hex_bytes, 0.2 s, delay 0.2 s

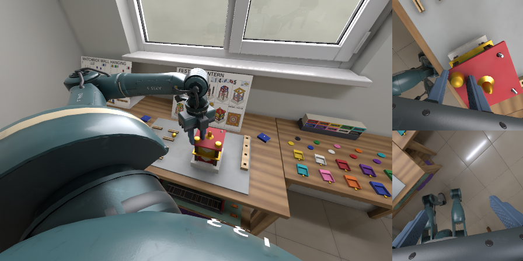R 386 148 -19, 0 100 0, 66 0 -75, 110. L 3 361 358, 1 100 0, 87 -1 50, 33. Base. Head 48 42. Camera 530, 0 67 74, 100 0 0

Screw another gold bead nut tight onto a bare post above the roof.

8008008008008008000008008008007FD8047EDFF6800800800800800
